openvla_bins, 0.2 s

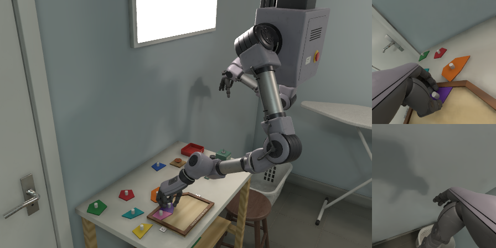R 233 -189 1897, -8 90 43, -24 -44 87, 96, tips 15 -12 123, 26 105 124, 5 106 125, -16 106 122, -40 102 103. L -65 312 1251, -6 92 40, 100 5 2, 22, tips 15 -27 124, 22 -63 125, 5 -65 125, -11 -41 62, -27 -38 56. Base. Camera 1671, 2 -91 -41

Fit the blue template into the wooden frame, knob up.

128 128 128 128 128 128 255 128 128 128 128 128 128 128 128 128 128 128 128 128 128 128 128 128 128 128 128 128 55 128 126 128 128 127 128 128 128 128 128 129 129 128 129 129 128 128 128
